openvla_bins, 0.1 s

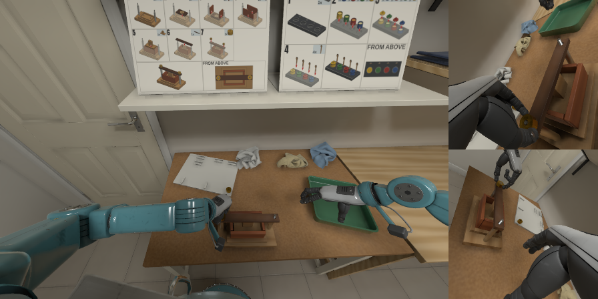R 329 202 506, 0 73 68, -81 -40 42, 96, tips 15 -12 123, 21 106 124, 4 106 125. L -6 238 536, 0 73 69, -56 57 -60, 13, tips 14 -27 124, 15 -66 124, 7 -44 70. Base. Head 11 43. Camera 686, 0 -73 -68

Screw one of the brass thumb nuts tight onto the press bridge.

128 128 128 128 128 128 255 128 128 128 128 128 128 128 128 128 128 128 128 128 128 128 0 125 128 129 128 128 128 128 128 128 128 128 128 128 128
